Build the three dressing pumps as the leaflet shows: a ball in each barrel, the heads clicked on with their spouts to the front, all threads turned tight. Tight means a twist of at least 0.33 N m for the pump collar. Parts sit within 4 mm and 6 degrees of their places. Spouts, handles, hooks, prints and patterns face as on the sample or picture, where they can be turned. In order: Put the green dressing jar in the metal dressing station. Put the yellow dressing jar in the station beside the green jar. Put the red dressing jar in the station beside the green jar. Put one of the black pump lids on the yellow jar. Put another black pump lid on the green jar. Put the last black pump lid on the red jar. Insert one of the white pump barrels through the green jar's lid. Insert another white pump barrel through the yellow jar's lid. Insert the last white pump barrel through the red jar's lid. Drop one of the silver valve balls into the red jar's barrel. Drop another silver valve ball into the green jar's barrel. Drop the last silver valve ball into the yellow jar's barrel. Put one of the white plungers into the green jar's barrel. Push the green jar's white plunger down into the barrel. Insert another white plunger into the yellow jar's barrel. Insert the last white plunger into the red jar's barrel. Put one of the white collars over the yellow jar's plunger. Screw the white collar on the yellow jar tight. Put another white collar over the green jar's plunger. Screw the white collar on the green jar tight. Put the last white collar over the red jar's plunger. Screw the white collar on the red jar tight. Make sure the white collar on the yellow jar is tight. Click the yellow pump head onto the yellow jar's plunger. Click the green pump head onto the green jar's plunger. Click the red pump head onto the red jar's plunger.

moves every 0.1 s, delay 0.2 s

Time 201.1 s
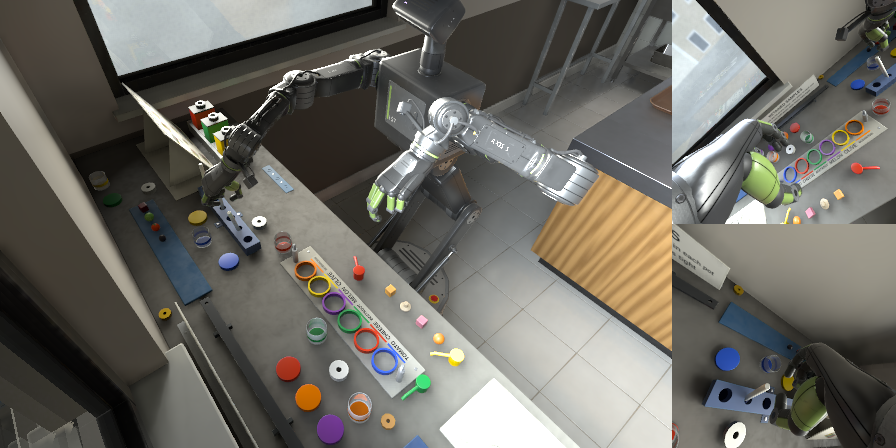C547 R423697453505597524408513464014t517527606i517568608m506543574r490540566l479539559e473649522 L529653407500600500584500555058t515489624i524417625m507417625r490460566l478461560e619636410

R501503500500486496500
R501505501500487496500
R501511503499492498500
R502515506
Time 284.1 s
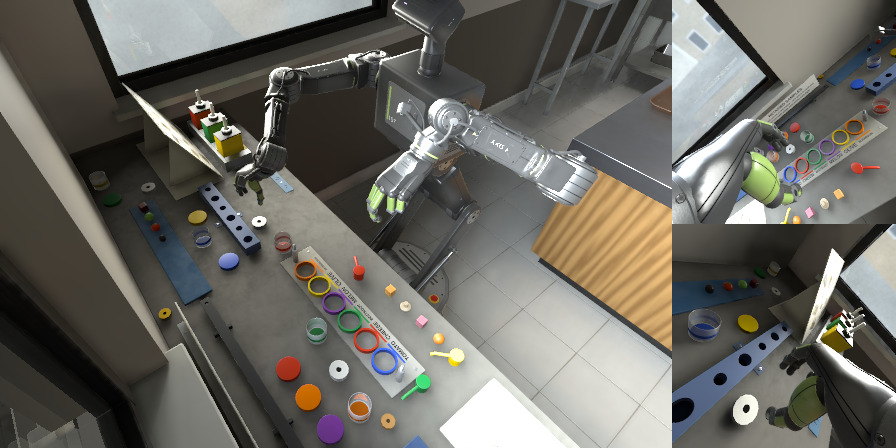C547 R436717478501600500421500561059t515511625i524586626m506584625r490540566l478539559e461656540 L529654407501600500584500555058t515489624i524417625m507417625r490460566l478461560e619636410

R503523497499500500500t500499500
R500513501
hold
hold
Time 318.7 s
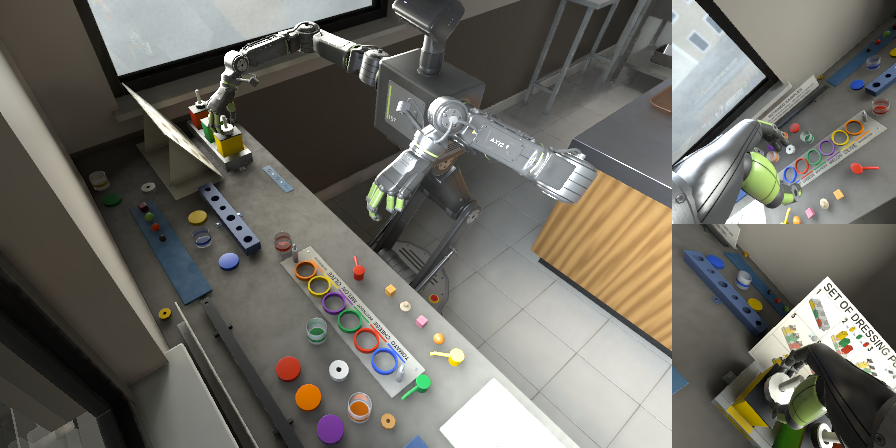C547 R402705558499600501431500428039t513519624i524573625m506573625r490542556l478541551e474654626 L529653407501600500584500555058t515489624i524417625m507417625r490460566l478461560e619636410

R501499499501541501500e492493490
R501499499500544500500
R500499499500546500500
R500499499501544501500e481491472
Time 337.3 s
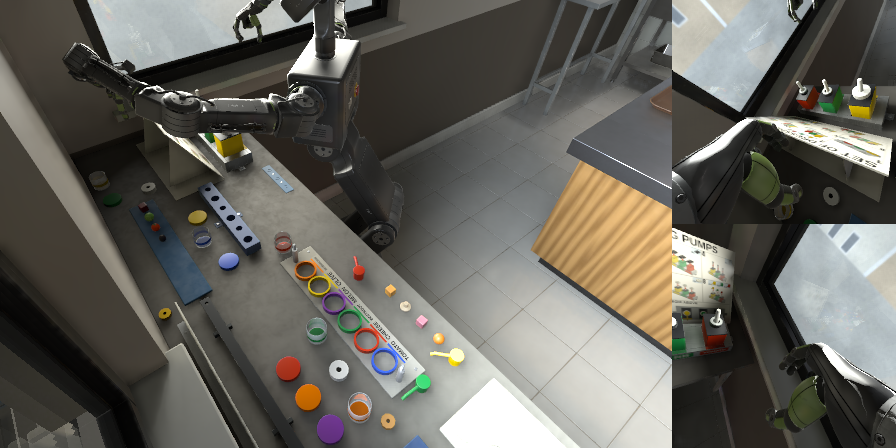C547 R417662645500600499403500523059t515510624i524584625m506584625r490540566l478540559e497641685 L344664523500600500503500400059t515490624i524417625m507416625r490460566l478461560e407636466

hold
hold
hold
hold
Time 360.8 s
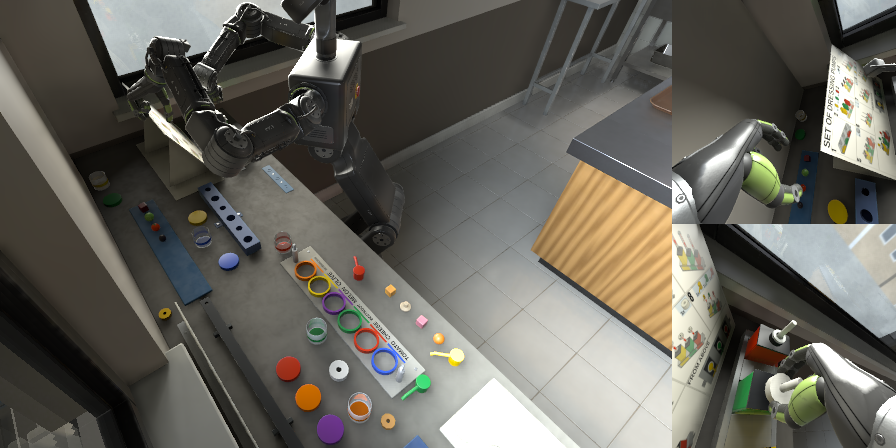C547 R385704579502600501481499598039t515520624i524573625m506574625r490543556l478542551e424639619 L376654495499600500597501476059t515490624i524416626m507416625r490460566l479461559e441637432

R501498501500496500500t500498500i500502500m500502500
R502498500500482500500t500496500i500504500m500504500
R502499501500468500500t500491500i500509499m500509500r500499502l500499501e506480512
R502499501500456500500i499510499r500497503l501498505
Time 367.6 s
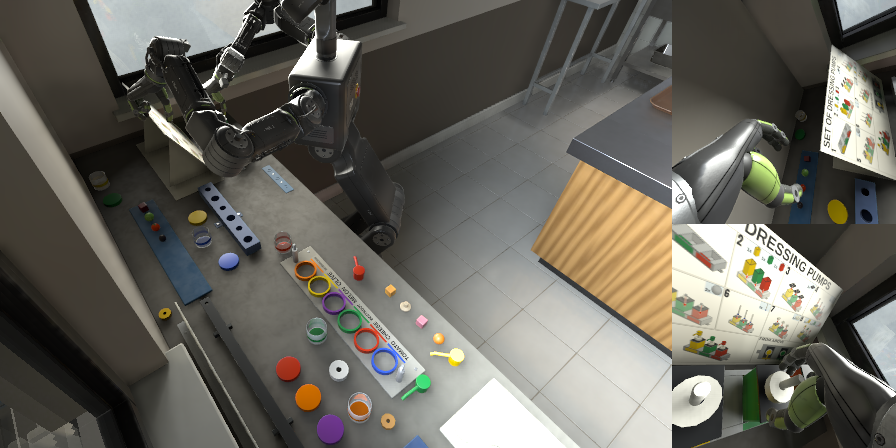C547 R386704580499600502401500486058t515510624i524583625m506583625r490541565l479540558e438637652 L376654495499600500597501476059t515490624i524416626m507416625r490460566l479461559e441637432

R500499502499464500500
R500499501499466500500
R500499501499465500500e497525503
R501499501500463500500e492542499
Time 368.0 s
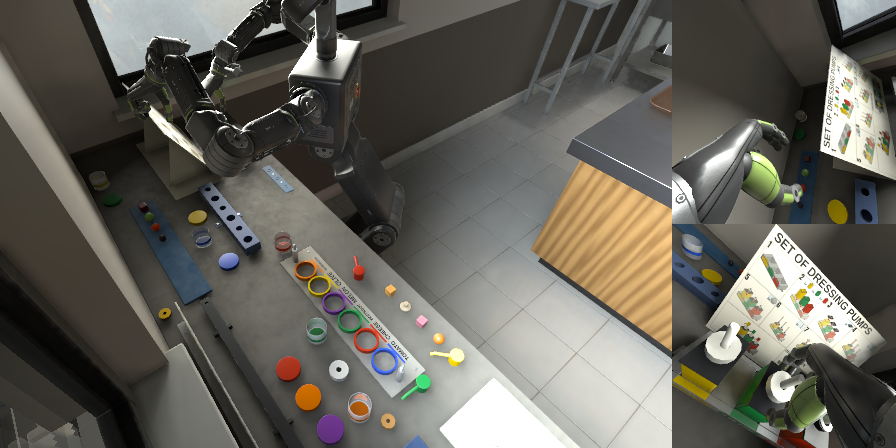C547 R386704580498600501427500432058t515510624i524583625m507583625r490540566l479539560e443641660 L376654495499600500597501476059t515490624i524416626m507416625r490460566l479461559e441637432

R501499502500461500500e488549493
R501500502500457500500e484540482
R501500501500451500500t500502500i500498500m500499500
R500499500500454500500t500513500i500488500m500488500
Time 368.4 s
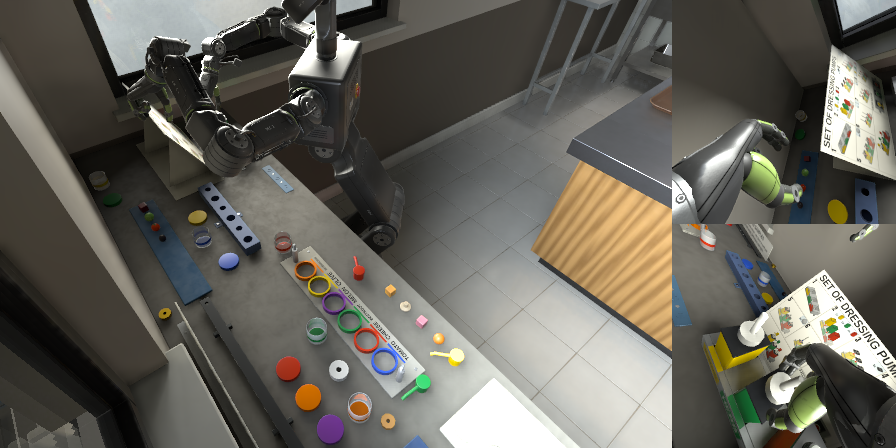C547 R385704581498600500473499404058t515510624i524583625m507583625r490540566l479539560e441656660 L376654495499600500597501476059t515490624i524416626m507416625r490460566l479461559e441637432

R500499500500463500500i500488500
R501498501500477500500t500511500i500489500m500489500
R502499502500490500500t501503500i499500500m500499499
Rt501513497i499496499m499496497r500500498l500500498
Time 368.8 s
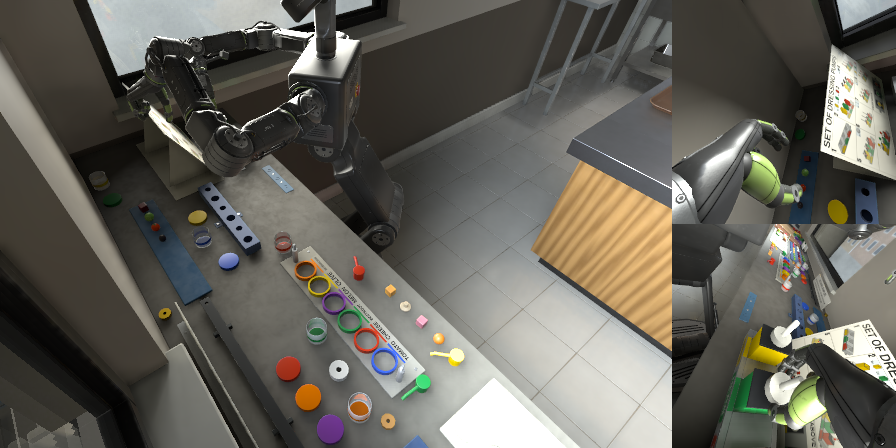C547 R385704581499600498536499407042t515518624i524575625m507575626r490540566l479539560e432663648 L376654495499600500597501476059t515490624i524416626m507416625r490460566l479461559e441637432

Rt502524494i498492498m499492496r500500497l501500497
Ri499489498m500490497r500500497
Rt501524494i499485497m500486497r500500497l501501497
Rr500500497
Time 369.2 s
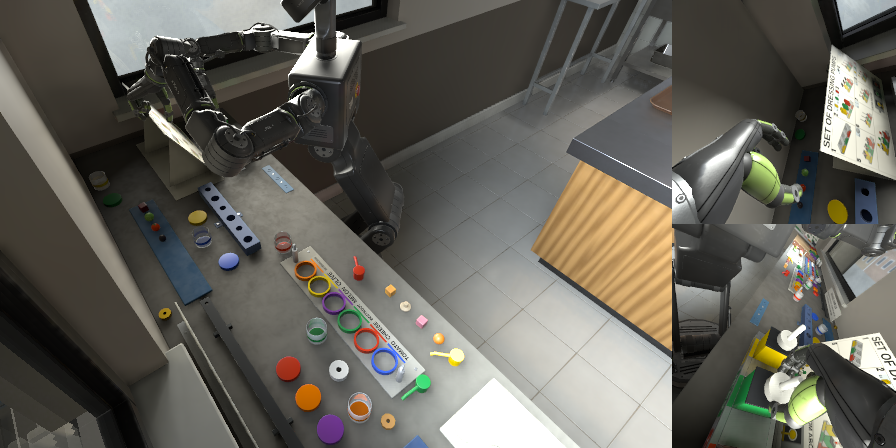C547 R385704581499600498545499411040t515520624i524575625m506575625r490540564l479539558e431663646 L376654495499600500597501476059t515490624i524416626m507416625r490460566l479461559e441637432

Rm500486496r500500497l500500498
Rr500500497l500500498
hold
R502499501500508501500t501525493r500501497l500501498
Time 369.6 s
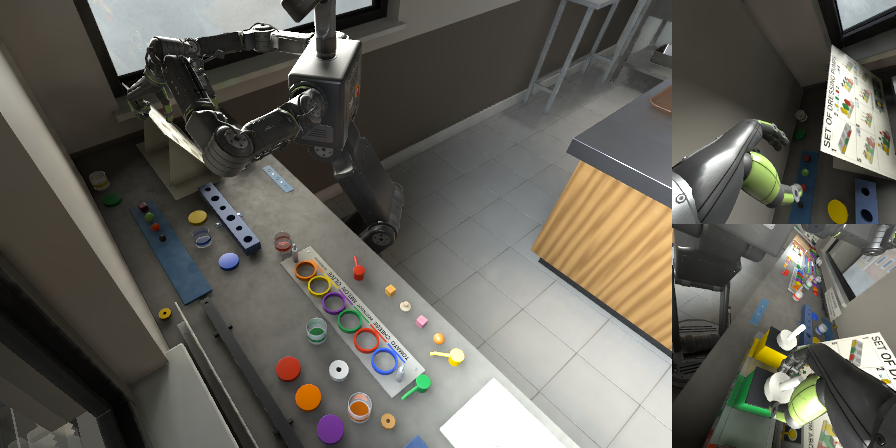C547 R385704581499600498544499410039t515520624i524574625m506574625r490540561l479540555e431663646 L376654495499600500597501476059t515490624i524416626m507416625r490460566l479461559e441637432

R502499501500520501500e509496517
R502499501500533500500
R503499501500544500500t503525493i498487497r499501499l500501499
R503499501500547501500e521487528
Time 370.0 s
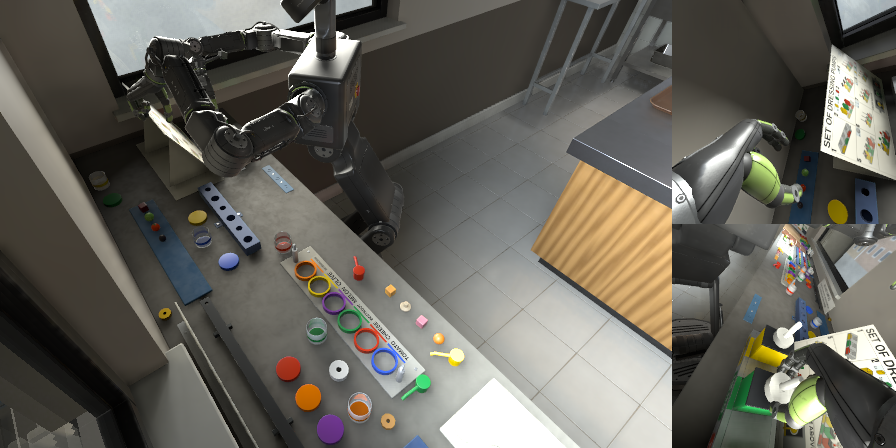C547 R385704581498600499531499405039t513520624i525573625m506574625r491541557l479540552e433663650 L376654495499600500597501476059t515490624i524416626m507416625r490460566l479461559e441637432

R503499500500544501500e517478521 Le500497500
R502500500500541501500t505525493r500502499
R502500500500539500500
R502500500500538500500e501489500
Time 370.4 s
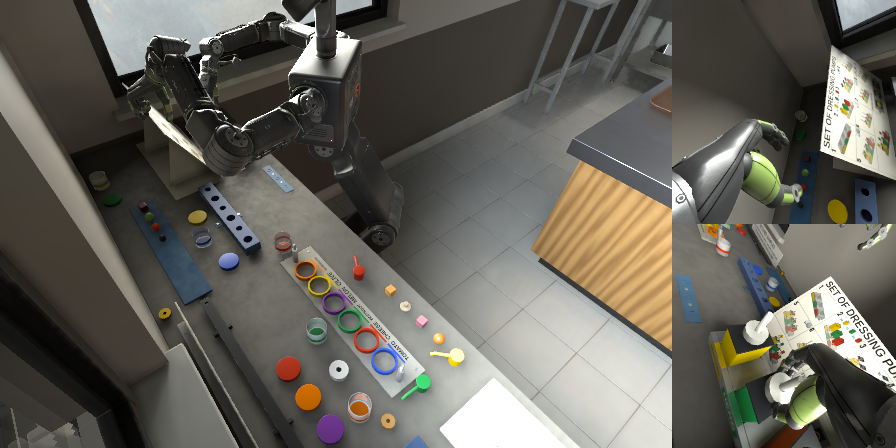C547 R385704581498600500467499406039t513520624i525573625m506574625r490541557l478541552e441657661 L376654495499600500597501476059t515490624i524416626m507416625r490460566l479461559e441636432

R502500500501538500500e495498494
R502500500501541500500
R501499500501544501500
R501500500501547501500
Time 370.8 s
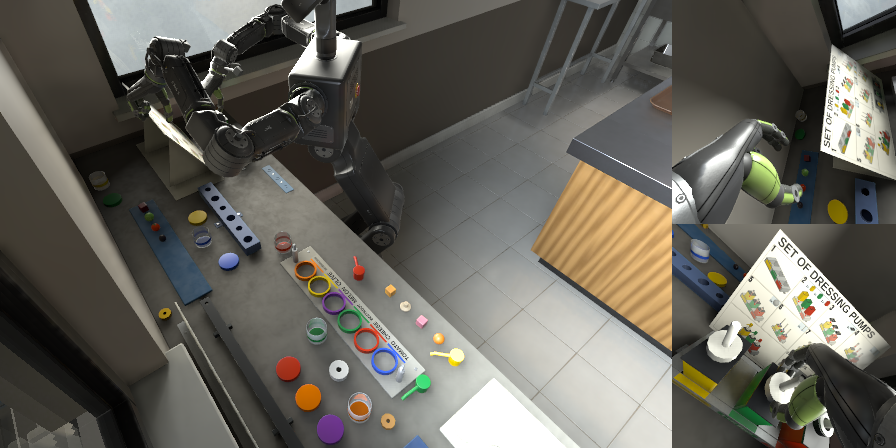C547 R386704580499600501421499439039t514520624i525573625m506574625r490543556l478541551e443652662 L376654495499600500597501476059t515490624i524416626m507416625r490460566l479461559e441637432

R501499499501550501500e474496463
R501499499501553500500
R500499500501554500500e474498452
R500499499501553500500e478487449
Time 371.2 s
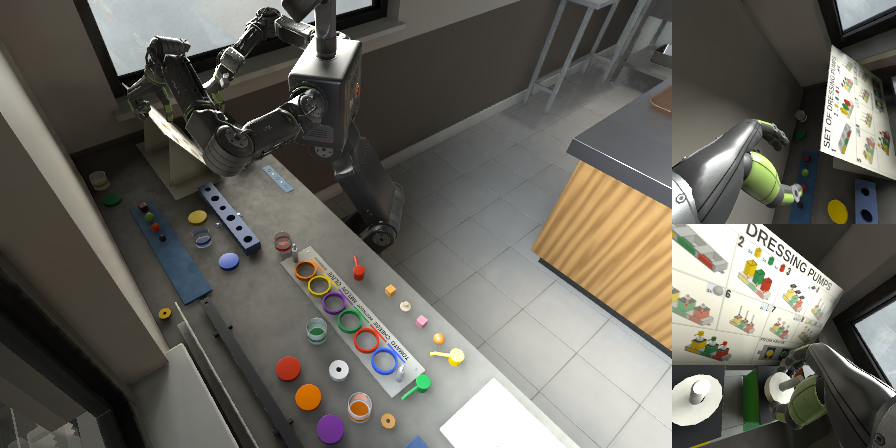C547 R386704580499600501400499504039t514520624i525573625m506574625r490543556l478541551e435651652 L376654495499600500597501476059t515490624i524416626m507416625r490460566l479461559e441637432

R500499500502553500500e484470447
R500499501502553500500e490464447
R500499501501553501500e494475452
R500498501500546501500e493503467
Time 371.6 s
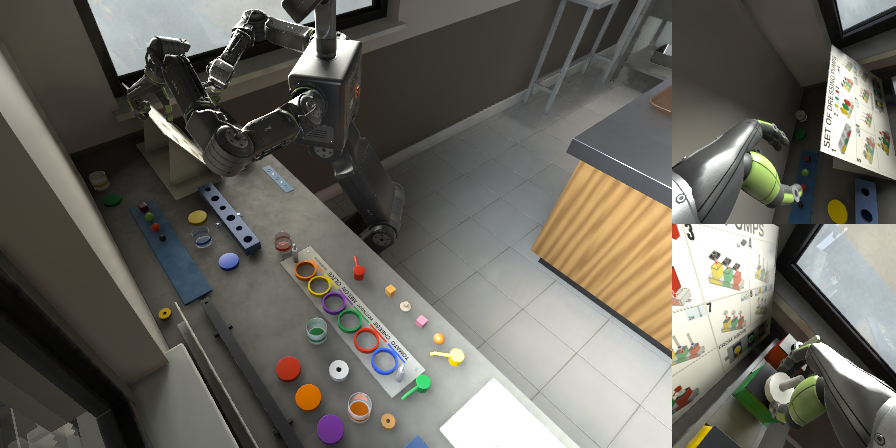C547 R385705580501600501433500574039t514520624i525573625m506574625r490543556l478541551e426645632 L376654495499600500597501476059t515490624i524416626m507416625r490460566l479461559e441637432

R500498501500536500500t504523495i498488498m500489497
R501499502500522500500t502510498i499495499m500495499
R502498501t500499500i500501500m500501500
R502497500500492500500t500498500i500503500m500503500
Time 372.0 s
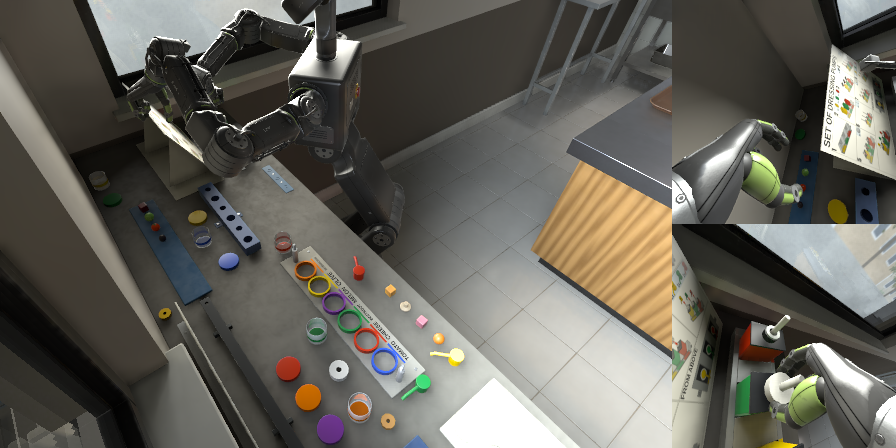C547 R385705580502600501496499600039t514520624i525573625m506574625r490543556l478541551e423642618 L376654495499600500597501476059t515490624i524416626m507416625r490460566l479461559e441637432

R502498500500479500500t500496500i500504500m500504500
R502498501500466500500t500491500i500509500m500509500r500499502l500499502e506481513
R502499501500454499500t500492500i499507500m500507500r500498506l500499503
R503499502500449499500t501496500m500504500r500499504
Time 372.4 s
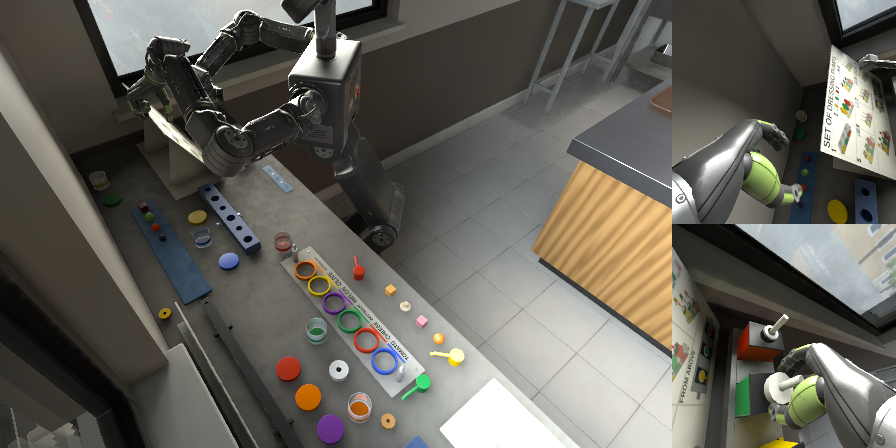C547 R385705579502600501488499599045t514517624i525577625m506577625r490543556l478541551e423642619 L376654495499600500597501476059t515490624i524416626m507416625r490460566l479461559e441637432

R503499502499448499500r500497504l501498503
R502499501499448499500r500498504l501498503
R502499501500448500500l501499503e518499542
R503499501500448500500
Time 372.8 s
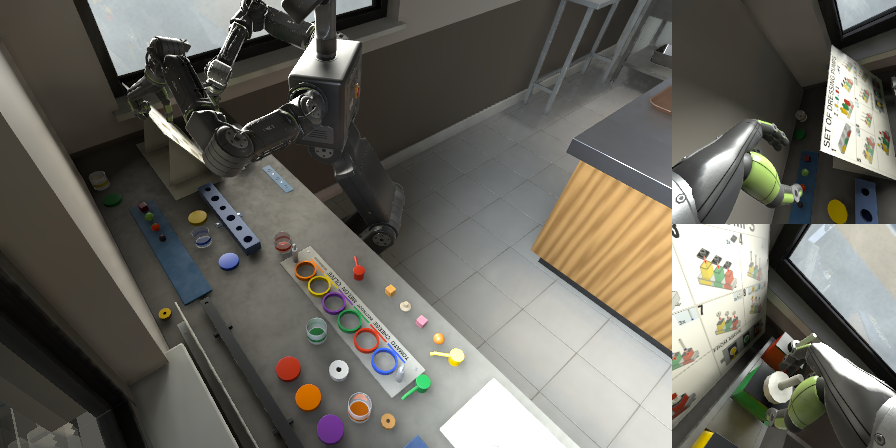C547 R385704580501600502424500565058t515510624i524583625m506584625r490541561l478540555e428635632 L376654495499600500597501476059t515490624i524416626m507416625r490460566l479461559e441637432

R503499501499448499500r500501502l500500502e524506544
R502500502499451499500
R501500503499456499500
R501500502499460499500l500500501e513505518
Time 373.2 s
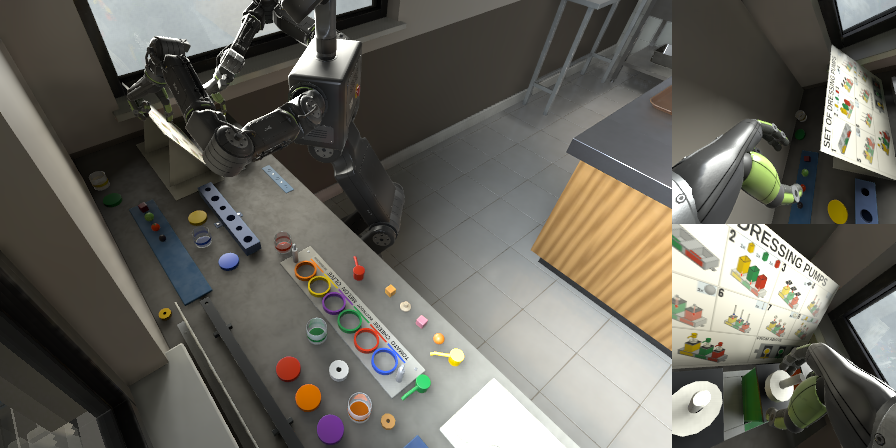C547 R386704580499600503400500492058t515510624i524583625m506584625r490540565l479539558e437636651 L376654495499600500597501476059t515490624i524416626m507416625r490460566l479461559e441637432

R500499502499464500500
R500498501499466500500
R500499501499466500500e499523506
R500499501499464500500e495541504
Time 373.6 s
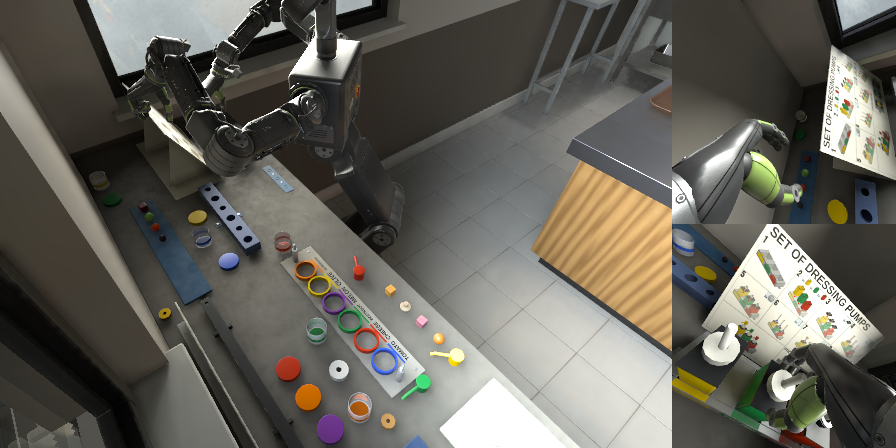C547 R386704580498600502424500435058t515510624i524583625m506583625r490540566l478539559e443639660 L376654495499600500597501476059t515490624i524416626m507416625r490460566l479461559e441637432

R501499502500462500500e491551498
R501500502500459500500e486544487
R500500501500454500500
R501500501500452500500t500509500i500492500m500492500
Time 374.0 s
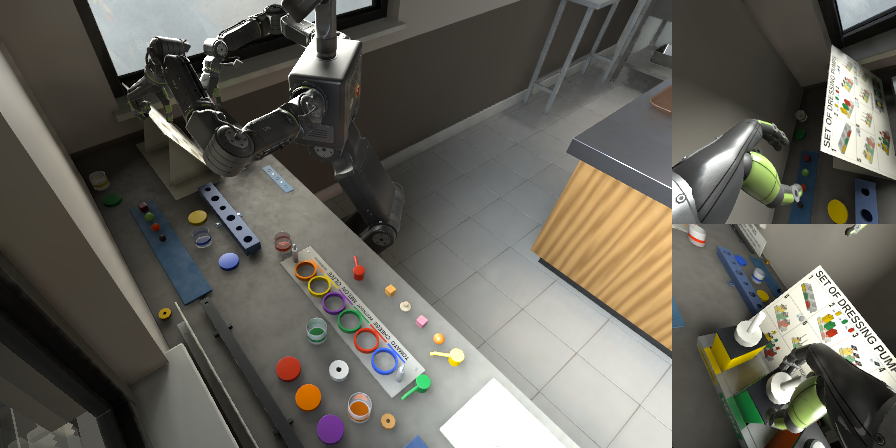C547 R385704581498600500467499406058t515510624i524583625m506583625r490540566l478539560e441654661 L376654495499600500597501476059t515490624i524416626m507416625r490460566l479461559e441636432

R501496500500459500500t500513500i500488500m500488500
R501499500500471500500t500512500i500488500m500488500
R501499501500485500500t500501500i500501500m500500499
Rt500510498i499499499m500497498r500500498l501501498
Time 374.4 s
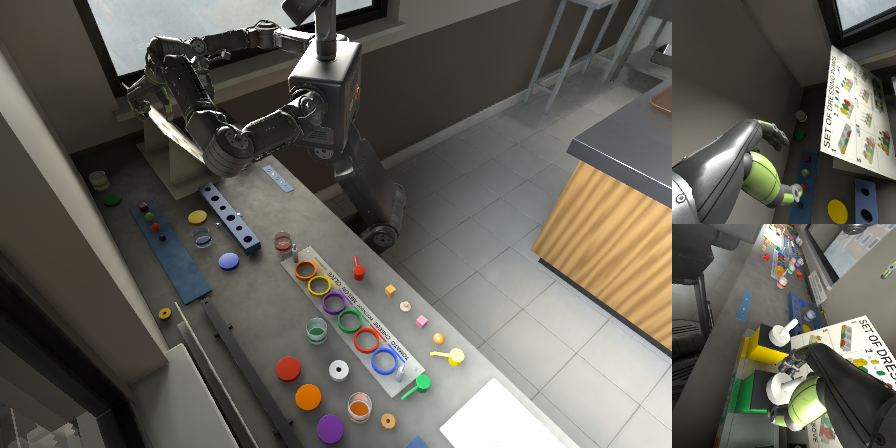C547 R385704581499600498532499405045t515517624i524577625m506577626r490540566l478539560e433663649 L376654495499600500597501476059t515490624i524416626m507416625r490460566l479461559e441637432

Rt500520495i499494498m500493496r500500497
Rt501522495i499490498m500489497l501501497
Rt501524494i499487498m500486496r500500497
Rm500485496r500500497l500500498
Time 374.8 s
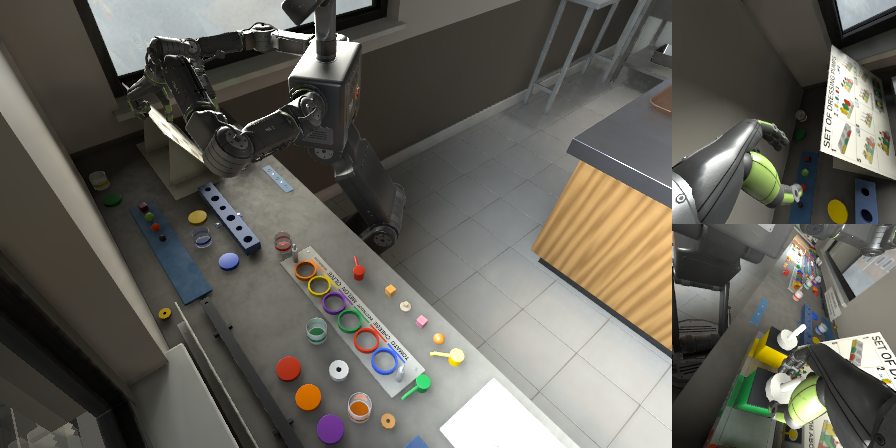C547 R385704581499600498544499410040t516520624i523575625m506576625r490540564l479539558e431663646 L376654495499600500597501476059t515490624i524416626m507416625r490460566l479461559e441637432

R501499501500503501500i499487498r500500497l500500498
R501499501500514501500r500500497l500500498
R502500501500527500500t501523494i499489498m500487497l500501498
R503500501500541500500t501517497i499493499m499490498r500501497l500501498e520496530
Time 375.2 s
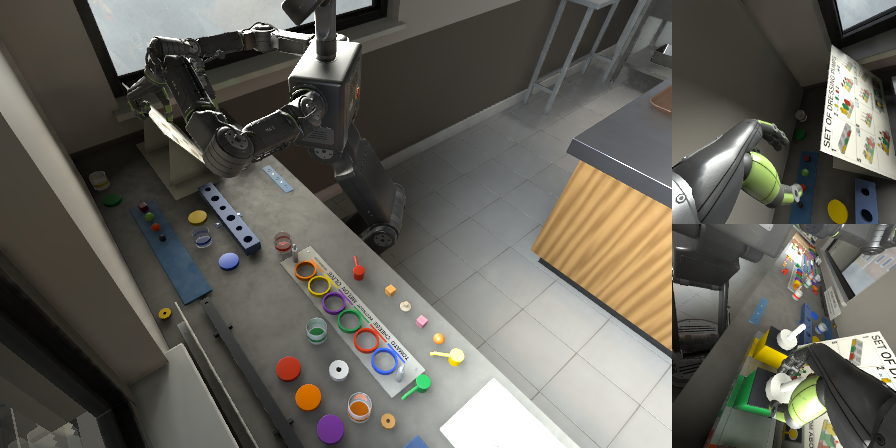C547 R385704581499600499542499409039t516520624i524573625m506575625r490540561l479540555e431663647 L376654495499600500597501476059t515490624i524416626m507416625r490460566l479461559e441637432

R503500501500548501500t502519496i498492499m499489498l500501498
R502500501500545501500t503521495i498491498m499487497l500501498e519480524 Le500500500
R502500501500541501500t504524494i498489498m500485496r499501499
R501500501500539501500
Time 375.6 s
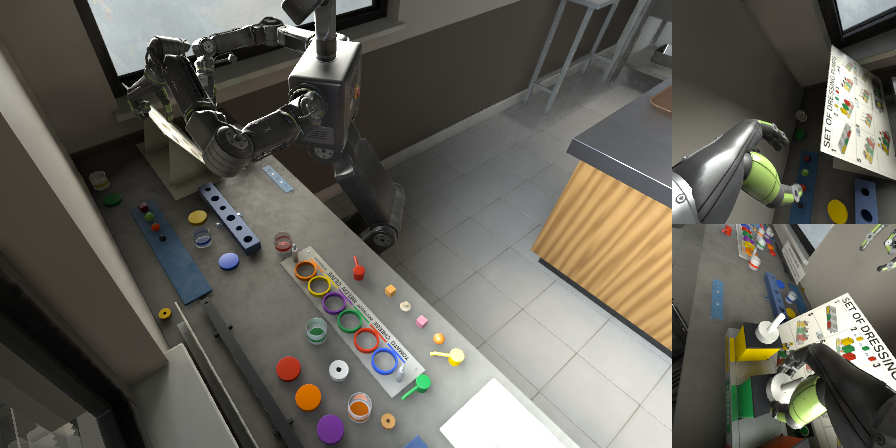C547 R385704581498600500488500401039t514521624i524574625m506576625r490541558l479541552e439661658 L376654495499600500597501476059t515490624i524416626m507416625r490460566l479461559e441637432

R501501500500538500500r500501499e504477502
R501501501500537500500r500502499
R502500501500538500500e495483491
R502500501500541500500
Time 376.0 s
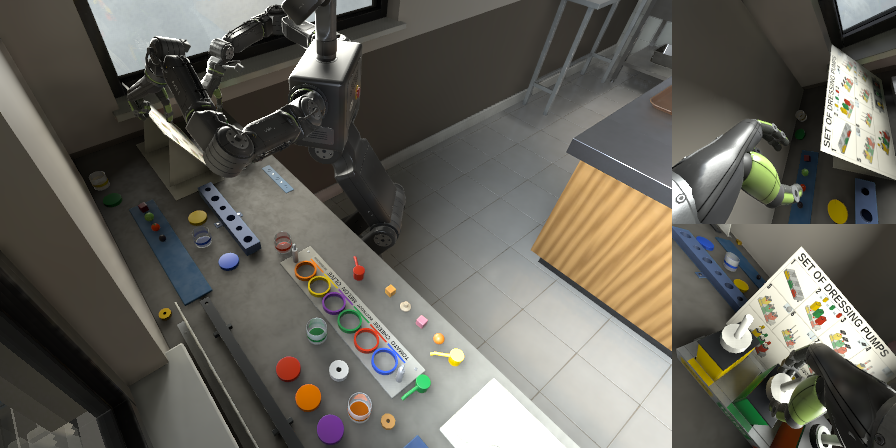C547 R385704580498600501435499424039t515521624i524574625m506576625r490542557l478542551e443651662 L376654495499600500597501476059t515490624i524416626m507416625r490460566l479461559e441637432

R501501500501544501500
R501501500501548501500e478493470
R500501500500551500500
R500501500500553500500e474496454
